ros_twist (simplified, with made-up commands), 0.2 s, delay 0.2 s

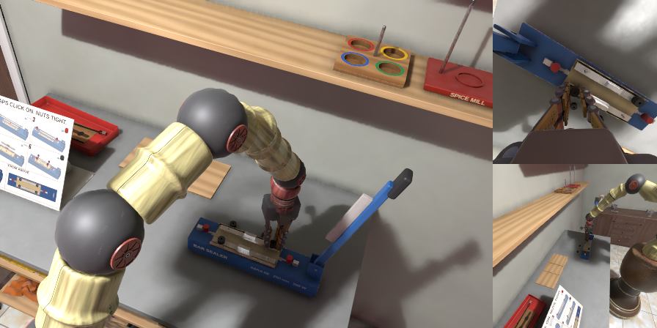R 624 -152 97, -1 0 -100, -60 80 0, 19. Base. Camera -122 -318 1081, 69 26 -68, 43 -90 9

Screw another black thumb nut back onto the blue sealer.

twist: {linear: {x: -0.002, y: 0.000, z: 0.000}, angular: {x: 0.02, y: 0.00, z: -0.09}}
gripper: {position: 0.034}
cmd_vel: {linear: {x: 0.000, y: 0.000}, angular: {z: 0.00}}
